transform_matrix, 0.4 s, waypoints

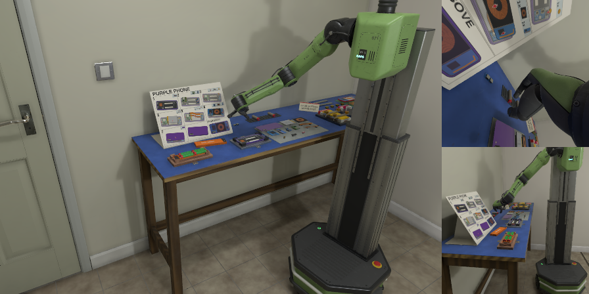R 164 -619 88, -64 2 -76, -33 -91 25, 14, tips 15 27 124, 15 67 125, 7 44 74, -10 40 66. Base. Camera 1358 634 722, -56 -70 -44, -78 62 1
matrix: 0.690 -0.330 -0.644 0.164 -0.415 -0.910 0.022 -0.619 -0.593 0.252 -0.765 0.088; gripper: 0.014; thumb: 0.015 0.027 0.124; index: 0.015 0.067 0.125; middle: 0.007 0.044 0.074; ring: -0.010 0.040 0.066
base: 0.000 0.000 0.000

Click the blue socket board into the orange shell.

matrix: 0.890 -0.274 -0.365 0.147 -0.395 -0.863 -0.315 -0.675 -0.229 0.424 -0.876 0.089; index: 0.015 0.068 0.126
